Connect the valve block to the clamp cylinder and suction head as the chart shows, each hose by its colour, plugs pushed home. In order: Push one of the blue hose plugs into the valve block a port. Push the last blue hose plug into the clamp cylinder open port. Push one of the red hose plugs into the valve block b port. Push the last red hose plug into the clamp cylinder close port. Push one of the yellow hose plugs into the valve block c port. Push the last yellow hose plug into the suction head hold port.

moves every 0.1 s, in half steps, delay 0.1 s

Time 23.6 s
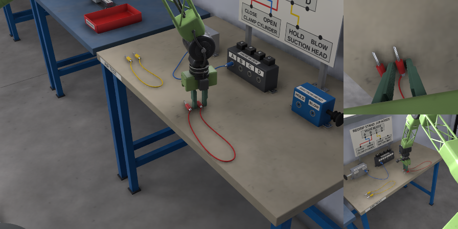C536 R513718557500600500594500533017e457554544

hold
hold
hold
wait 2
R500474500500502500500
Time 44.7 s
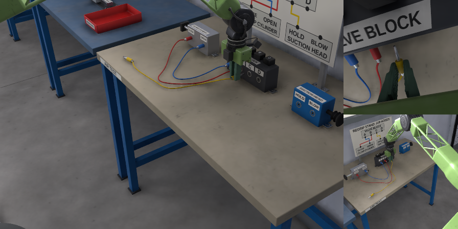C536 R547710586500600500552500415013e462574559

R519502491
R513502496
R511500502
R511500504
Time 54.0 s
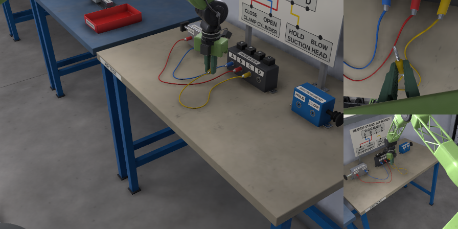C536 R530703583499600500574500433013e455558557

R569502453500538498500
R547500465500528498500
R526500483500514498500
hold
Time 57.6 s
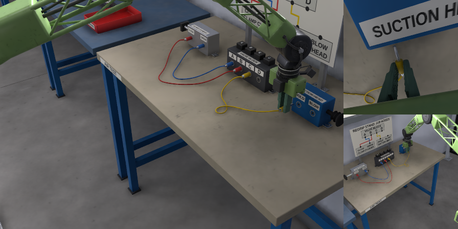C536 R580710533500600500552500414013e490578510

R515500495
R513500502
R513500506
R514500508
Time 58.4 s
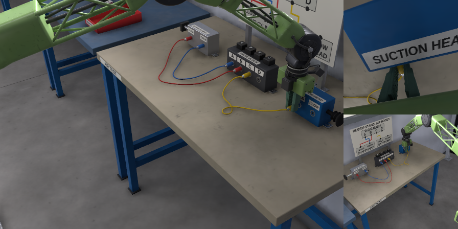C536 R587710535499600500552500414013e492586510

R522500512
R525500514
R520500511
R514500508
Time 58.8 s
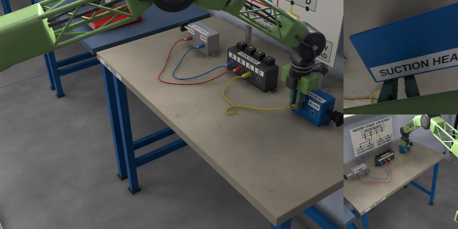C536 R590710537499600500552500414013e493590511

hold
hold
R506500501
R497500496
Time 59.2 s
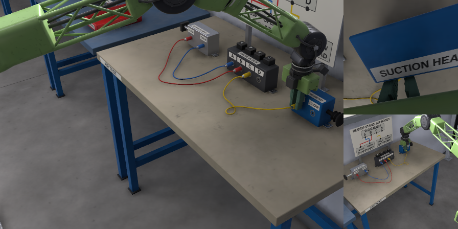C536 R590710537499600500552500415013e493590511

hold
hold
hold
R500500500500500500500
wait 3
R500500500
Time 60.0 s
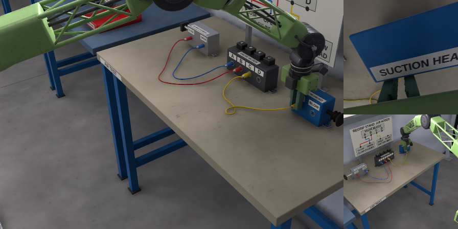C536 R590710537500600500552500414013e493588511

hold
hold
hold
R500500500500500500512
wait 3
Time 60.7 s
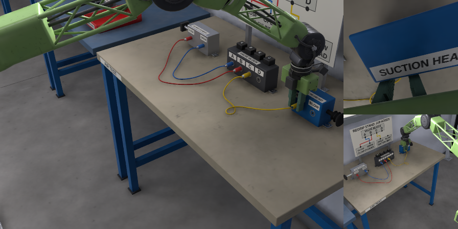C536 R590710537500600500552500414025e493588511

R498494498
R491468495
R480440489
R454422484
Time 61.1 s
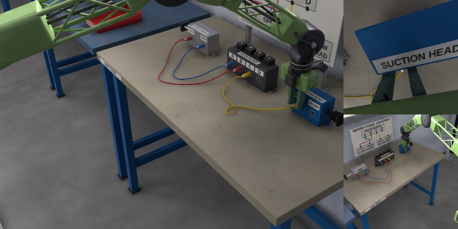C536 R587703536500600500552500414025e491581510

R429418478500500500540
R410422475500500500540
R400430475498500502540
R396438476498500502540
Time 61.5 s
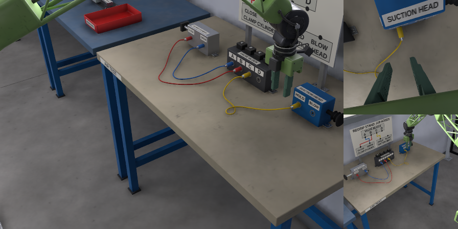C536 R569687531501600500552500414055e480553508

R396438474500500502540
R398438473500500502534
R406444476
R426458483
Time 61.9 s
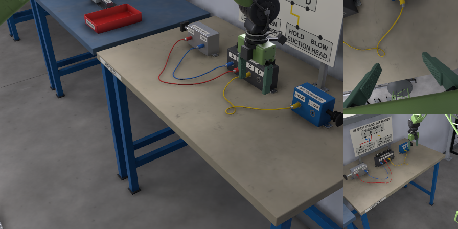C536 R548674525501600500552500414104e467530504

R449472487
R477488494
R494496499
hold
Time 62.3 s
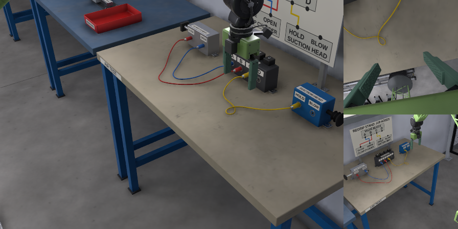C536 R541670524500600500552500414104e462524503

hold
R500500500500498500500
hold
hold
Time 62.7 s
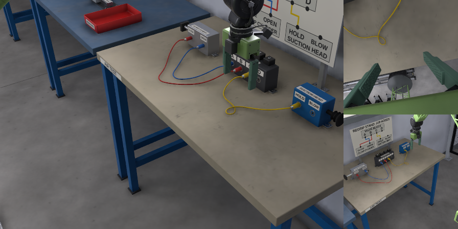C536 R541670524500600500552500415104e462524503

hold
hold
hold
hold
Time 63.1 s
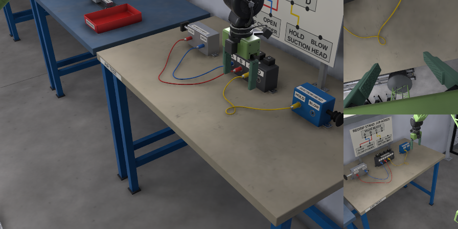C536 R541670524500600500552500415104e462524503

hold
hold
hold
hold
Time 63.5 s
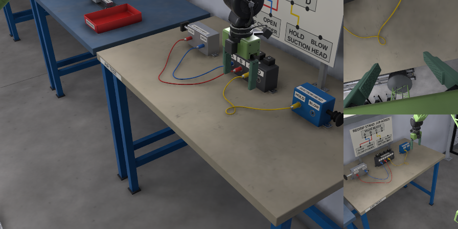C536 R541670524500600500552500415104e462524503

done
